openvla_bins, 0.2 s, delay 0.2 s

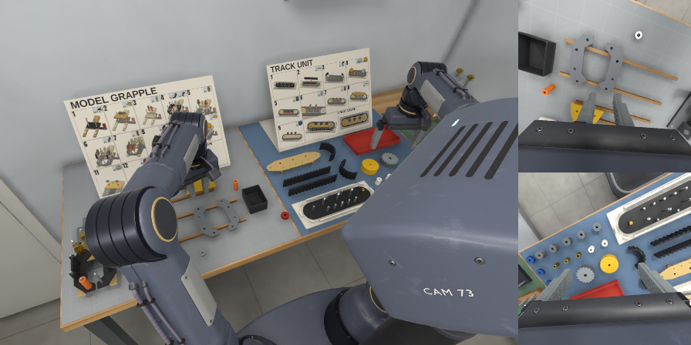R 405 -86 902, -4 68 73, -100 1 -7, 110. L -164 54 820, -4 68 73, -80 41 -43, 28. Base. Camera 749, 4 -68 -73

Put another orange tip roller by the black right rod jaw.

128 128 128 128 128 128 255 154 112 154 126 141 140 64 128 128 128
